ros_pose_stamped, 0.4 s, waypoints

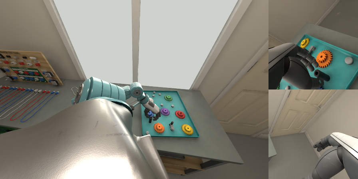R 459 -111 506, 0 0 -100, 100 0 0, 96, tips 15 -12 123, 21 106 124, 4 106 125. L 293 339 65, 0 0 -100, -81 58 0, 28, tips 15 -26 125, 24 -69 125, 6 -68 126. Base. Head 71 42. Camera 93 79 577, 24 71 -66, 95 -32 0
right_pose: {position: {x: 0.4592, y: -0.1112, z: 0.5056}, orientation: {x: -0.707, y: -0.707, z: 0.000, w: 0.000}}
right_gripper: {position: 0.0960}
right_thumb: {thumb_x: 0.0150, thumb_y: -0.0120, thumb_z: 0.1231}
right_index: {index_x: 0.0212, index_y: 0.1056, index_z: 0.1243}
right_middle: {middle_x: 0.0040, middle_y: 0.1063, middle_z: 0.1253}
left_pose: {position: {x: 0.2934, y: 0.3389, z: 0.0652}, orientation: {x: -0.458, y: 0.889, z: 0.001, w: 0.001}}
left_gripper: {position: 0.0277}
left_thumb: {thumb_x: 0.0149, thumb_y: -0.0258, thumb_z: 0.1247}
left_index: {index_x: 0.0236, index_y: -0.0685, index_z: 0.1255}
left_middle: {middle_x: 0.0065, middle_y: -0.0684, middle_z: 0.1255}
base: {forward: 0.0000, left: 0.0000, turn_left: 0.000}
head: {pan: 1.243, tilt: 0.727}

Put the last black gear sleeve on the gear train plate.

right_pose: {position: {x: 0.4592, y: -0.1111, z: 0.5056}, orientation: {x: -0.707, y: -0.707, z: 0.000, w: 0.000}}
left_pose: {position: {x: 0.2941, y: 0.3387, z: 0.0407}, orientation: {x: -0.458, y: 0.889, z: 0.000, w: 0.003}}
left_gripper: {position: 0.0279}
left_thumb: {thumb_x: 0.0152, thumb_y: -0.0264, thumb_z: 0.1247}
left_index: {index_x: 0.0236, index_y: -0.0686, index_z: 0.1255}
left_middle: {middle_x: 0.0065, middle_y: -0.0685, middle_z: 0.1255}
base: {forward: 0.0000, left: -0.0001, turn_left: 0.000}
